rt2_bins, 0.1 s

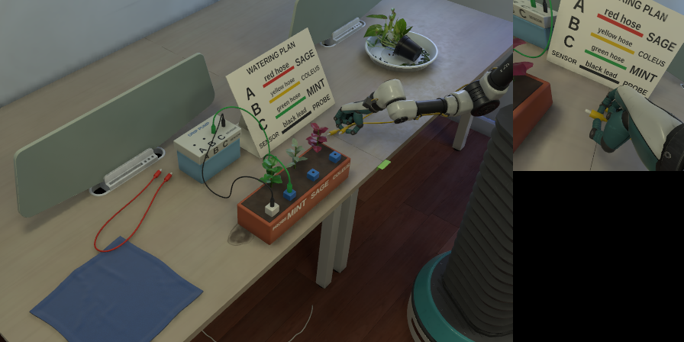R 476 -420 60, 28 12 -95, 48 -87 3, 2, tips 19 34 106, 18 58 108, 7 44 66, -10 40 59, -21 39 53. Base. Camera 1204 969 1296, -21 -71 -68, -96 29 0

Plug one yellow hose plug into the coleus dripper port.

0 130 133 135 120 129 147 255 128 128 128 128 128 128 128 128 127 128 128 128 128 128 128 128 128 128
